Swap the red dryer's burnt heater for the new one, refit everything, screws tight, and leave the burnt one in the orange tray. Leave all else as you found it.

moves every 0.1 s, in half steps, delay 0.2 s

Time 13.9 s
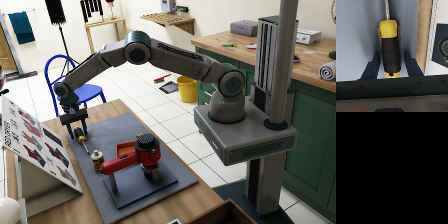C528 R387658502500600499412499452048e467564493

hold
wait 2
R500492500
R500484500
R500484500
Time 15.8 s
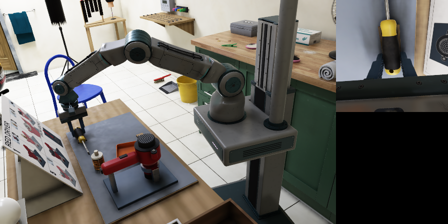C528 R387656502500600500412500452033e468563493

R498418498501490506500
R497412493500482510500
R492416488501470518500
R491430484499458526500
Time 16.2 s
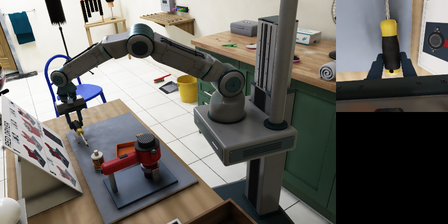C528 R387644502497600500415497448033e471558493

R491452482500452531500
R489466482500450531500
R490476480500450531500
R490476478498450532500
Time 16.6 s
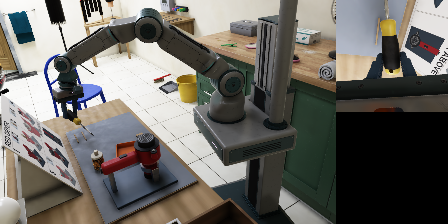C528 R385631499478598497435483425033e480546495

R492476478498450532500
R492476478500448533500
R492478476500448533500
R494476477500448533500
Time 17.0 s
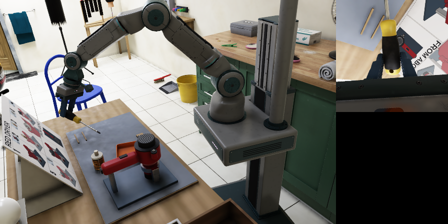C528 R383626494460590486471473408033e486538501

R494476477500448531500
R494476477500448531500
R495476475500448533500
R498476477498448532500
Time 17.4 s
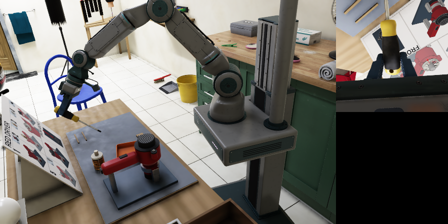C528 R381621489448578467518472406033e490535517

R498474475498448532500
R498476475498448532500
R498476475500448533500
R498478477500448533500
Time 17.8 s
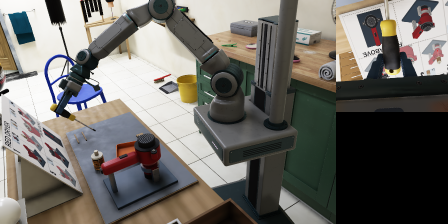C528 R381616484446567450552480417033e490538530

R500488478500450531500
R502504480499456528500
R502522488499472518500
R501532494
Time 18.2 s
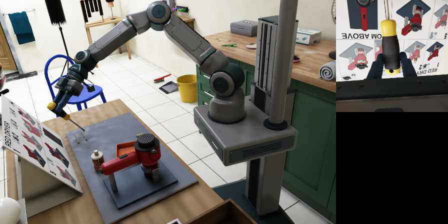C528 R381613479454556432581495441033e487547544

R500524498
hold
hold
hold
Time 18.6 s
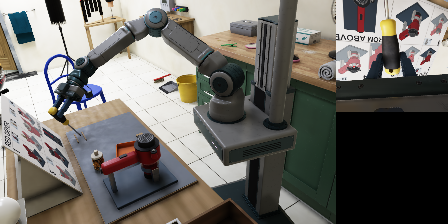C528 R381618478456553428586500448033e483555550

R500500500500500500507
R502504500
R502508500
R500510498
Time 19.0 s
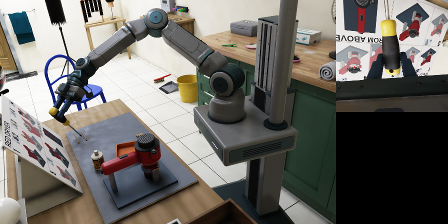C528 R381618478456553428586500448033e483555550

R500510500
R500510500
R500510500
R500510500
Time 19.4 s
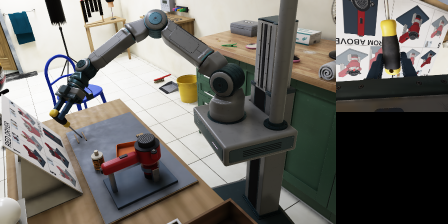C528 R381620478456553428586500448033e483556551

R500500500
R502498502
hold
hold
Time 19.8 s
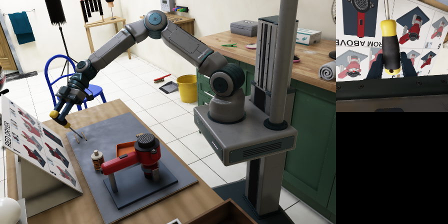C528 R381621478456553428586500448033e483556551

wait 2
R503498505504500499500
R508498512509500496500
R511496516518498489500
R512494521525500484500
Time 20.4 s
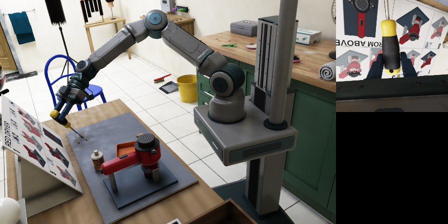C528 R381621479456554428585500448033e483556550

R514490523532500481500
R516490525536500480500
R515492527537500478500
R515496527535500478500
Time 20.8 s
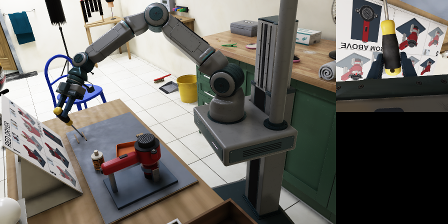C528 R384620483463569438586500448033e485547540

R517496528535502478500
R517496530537502476500
R517498528537500476500
R517498528535500478500
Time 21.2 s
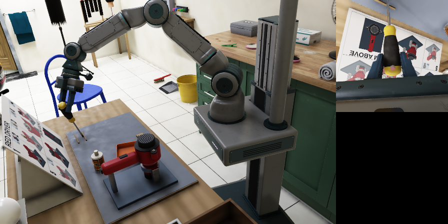C528 R387618488474587458586501449032e485542527

R519500530535500478500
R517500528535500478500
R516502523533500478500
R515502519526502480500
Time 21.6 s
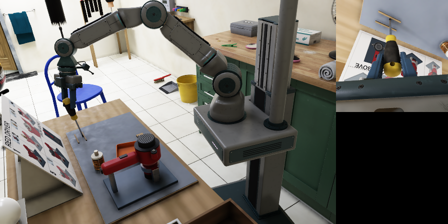C528 R391617494488597481586501449033e483542517

R510502512516500489500
hold
R502502500500500498500
hold
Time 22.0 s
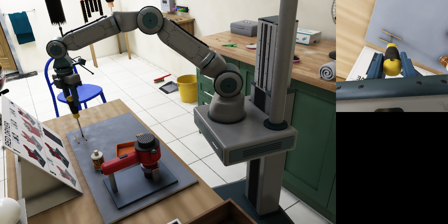C528 R393617498499600500586501448033e480545511

R500498500498500498490
R500476498
R503450496500502498500
R517430485500520500500
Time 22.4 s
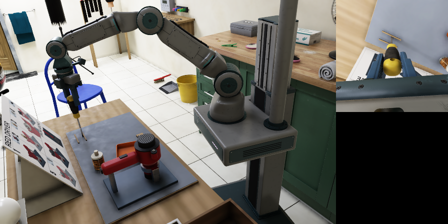C528 R393617498499600500586501448033e479545511

R536430470500540502500
R558442452500562502500
R574456440500578500500
R579464433500586500500
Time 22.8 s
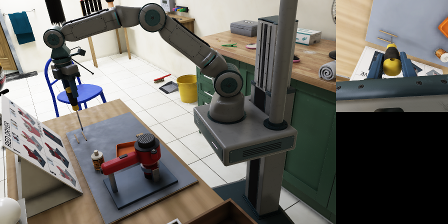C528 R398604494500600500574500433032e487538508

R579466433498588500500
R579466433498590500500
R579466435498590500500
R579466433500590500500
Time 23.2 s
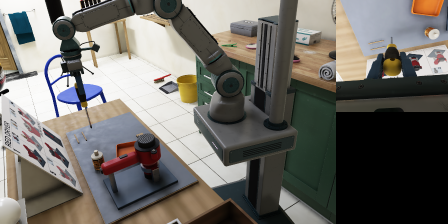C528 R412597482499600500530500404032e498529502

R581466434500590500500
R579466433500590500500
R579466435498590500500
R579466433498588500500
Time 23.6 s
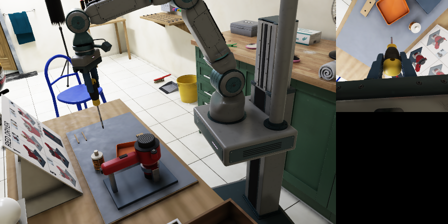C528 R429590469499600499466499406032e512522497

R579466435500588500500
R579466433500590500500
R579468433500590500500
R574468439500584500500
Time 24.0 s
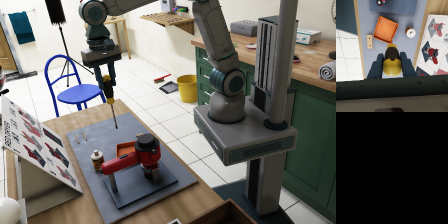C528 R446584455499600499417499444032e524518495

R567470443500576500500
R553478457500560500500
R536484470500542502500
R517492485500522500500
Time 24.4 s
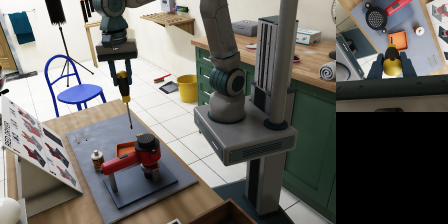C528 R461577442499600500400499501032e532516495

hold
R500500500
hold
hold
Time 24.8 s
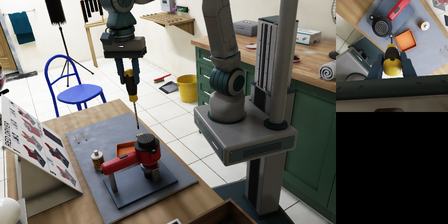C528 R466575438499600501402499520032e534516494

R500502500
R500506498498502500500
R500510500
R502510502
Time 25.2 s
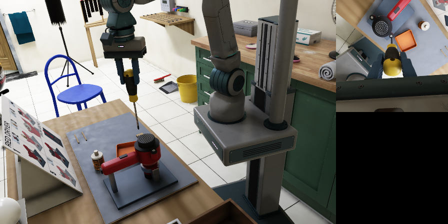C528 R466576438499600500402499520032e534516495

R501510504
R502510502
R500512502
R500512502
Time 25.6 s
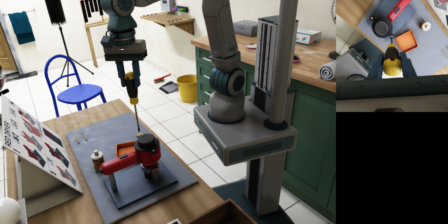C528 R466578438499600500402499521032e534516495

R501510504
R501510504
R501510504
R500510502
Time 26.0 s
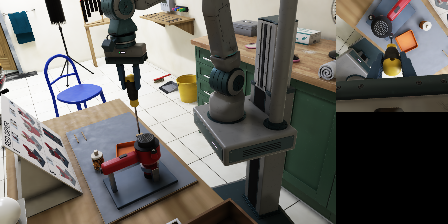C528 R467580439499600500402499521032e534516495

R502510502
R502512502
R500500500
hold
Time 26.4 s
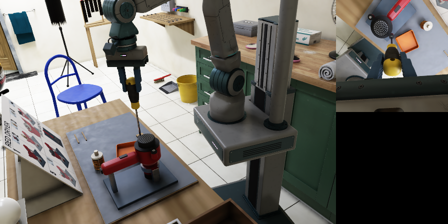C528 R467582439499600500402499521032e534516495

hold
hold
hold
hold
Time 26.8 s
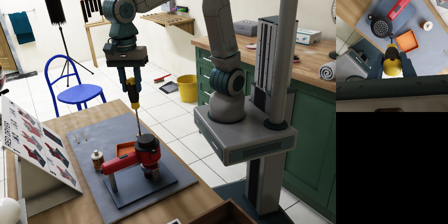C528 R467582439499600500402499521032e534516495

R500504500
R498508500500492500500
R498508500500450500500
R498508500500404498500
R498508500500380500500
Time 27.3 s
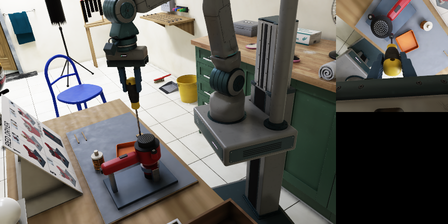C528 R467582439499600500401499516032e534516495

R500508500500374500500
R500508500500372500500
R498508500502372498500
R498506500502374498500
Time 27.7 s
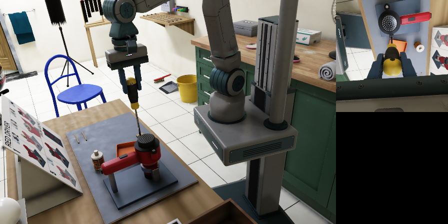C528 R467582439499600499416499446032e534516496

R500506500502374498500
R500506502500374500500
R500506502500374500500
R500506502502374498500
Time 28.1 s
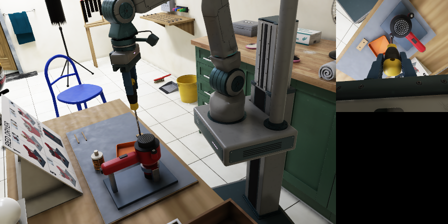C528 R467582439500600499490499401032e533516496

R498506500502374500500
R498506502502374500500
R498506502502374500500
R498506502502372500500
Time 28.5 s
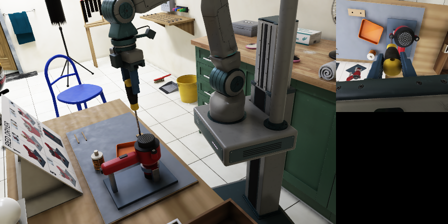C528 R467582439501600499579499438032e532516496

R498506502500372500500
R498506502500374500500
R498506502502374500500
R498506500502374500500
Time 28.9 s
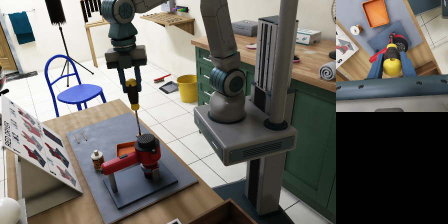C528 R467582439501600500597499523032e532516497

R498506502500374500500
R498506502500374500500
R498506502500382500500
R498506500500422502500
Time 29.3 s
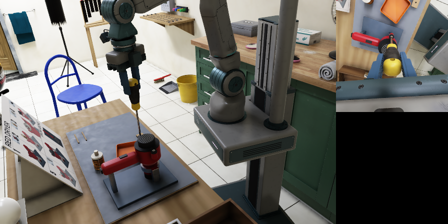C528 R467582439501600501552499585032e531516497

hold
hold
hold
R498498500
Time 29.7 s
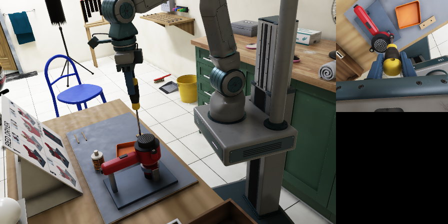C528 R467582439500600500499500600032e531516498

R500488500502508500500
R502488500502550502500
R504492503500594502500
R504498503500620502500
R502500500500624500500
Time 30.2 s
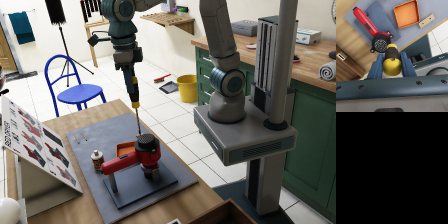C528 R467581439500600501521499598032e532516498

R502500498500626500500
R502498498500626500500
R502498498500626502500
R500500498500624502500
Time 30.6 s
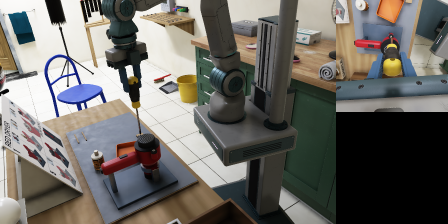C528 R467581439501600501584499555032e532516497

R500500498500624500500
R500500498500626500500
R498500498500626500500
R498500498500626502500
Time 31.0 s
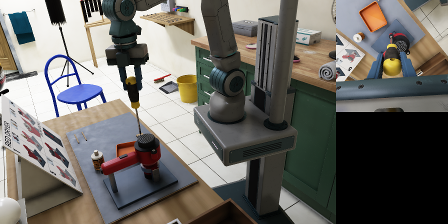C528 R467581439501600500595499469032e533516497

R498500500500626502500
R500498500500626502500
R498498500498624502500
R498500500498624502500
